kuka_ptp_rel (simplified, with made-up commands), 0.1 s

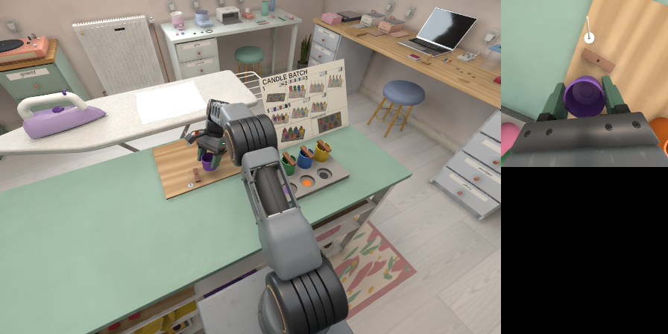R joints 6 57 61 22 81 46, 606 16 72, -25 40 -88, 85 52 -1, 55. Torso joints 461. Base. Head -26 48. Camera 11 132 687, 60 -29 -74, -44 -90 0

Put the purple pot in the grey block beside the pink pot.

PTP_REL {A1 1.32, A2 -3.70, A3 3.92, A4 0.50, A5 -0.72, A6 1.18}
GRIP(46.4)
